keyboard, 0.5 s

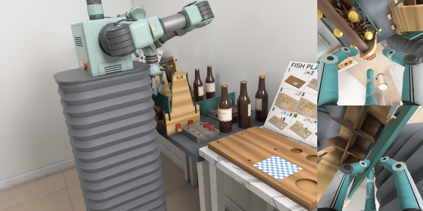R -52 347 1262, 2 100 0, -90 2 -44, 16, tips 0 -8 147, 17 11 147, -17 11 147. L -107 190 1568, 1 100 -2, 45 -3 -89, 63, tips 0 39 147, 34 -20 147, -34 -20 147. Base. Camera 538, -4 31 95, 99 11 0

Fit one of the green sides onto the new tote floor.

R> d2 f61 w1 x15 L> x1
